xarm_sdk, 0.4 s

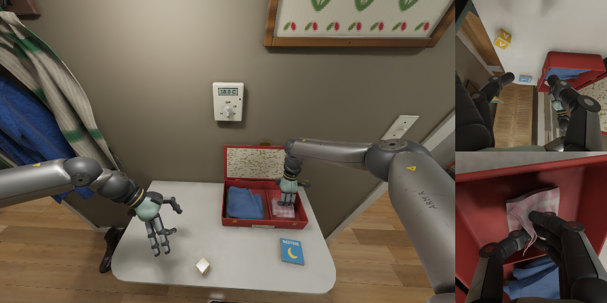R 575 -252 56, -21 1 -98, -98 4 21, 0, tips 0 -7 142, 23 6 145, 0 11 146, -23 8 145. L 392 203 193, 0 -57 -82, 100 0 0, 49, tips 0 34 145, 23 -103 129, 0 -32 147, -23 -102 129. Base. Camera 141 5 725, 77 4 -64, 5 -100 0
right.set_servo_cartesian([574.7, -251.7, 56.1, 168.0, 0.0, -92.2])
right.set_gripper_position(0)
right.move_thumb(0.0, -6.5, 142.2)
right.move_index(23.0, 5.9, 144.6)
right.move_middle(0.0, 11.0, 146.1)
right.move_ring(-23.0, 8.2, 145.1)
left.set_servo_cartesian([391.5, 203.5, 192.6, 179.8, 34.8, 89.7])
left.set_gripper_position(329)
left.move_thumb(0.0, 34.0, 145.1)
left.move_index(23.0, -102.8, 129.0)
left.move_middle(0.0, -32.5, 146.7)
left.move_ring(-23.0, -102.4, 129.4)
base.move(0.0, 0.0, 0.0)

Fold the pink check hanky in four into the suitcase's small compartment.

right.set_servo_cartesian([585.3, -251.7, 36.4, 165.0, -0.2, -92.3])
right.move_thumb(0.0, -4.0, 141.2)
right.move_index(23.0, 6.6, 144.7)
right.move_middle(0.0, 7.7, 144.5)
right.move_ring(-23.0, 9.0, 145.2)
left.set_servo_cartesian([391.5, 203.5, 192.5, 179.8, 34.9, 89.7])
left.set_gripper_position(334)
left.move_thumb(0.0, 34.4, 145.2)
left.move_index(23.0, -102.5, 128.6)
left.move_middle(0.0, -32.7, 146.7)
left.move_ring(-23.0, -102.8, 129.2)
